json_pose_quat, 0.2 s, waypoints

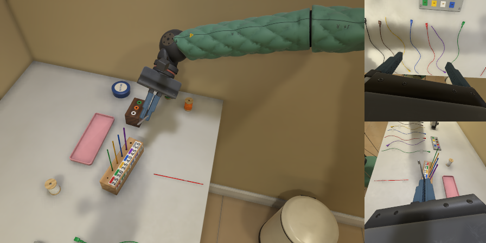R 766 -501 153, 5 83 -56, 91 19 36, 4. L 680 -40 183, 0 0 -100, 0 -100 0, 110. Camera 539 -90 753, 17 -58 -80, -93 -37 7
{"right": {"position": [0.766, -0.501, 0.153], "rotation": [0.237, -0.491, -0.734, -0.404], "gripper": 0.004}, "left": {"position": [0.680, -0.040, 0.183], "rotation": [0.001, -1.000, 0.000, 0.001], "gripper": 0.110}}

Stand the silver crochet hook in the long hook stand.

{"right": {"position": [0.777, -0.494, 0.158], "rotation": [0.267, -0.534, -0.675, -0.434], "gripper": 0.000}, "left": {"position": [0.680, -0.041, 0.184]}}
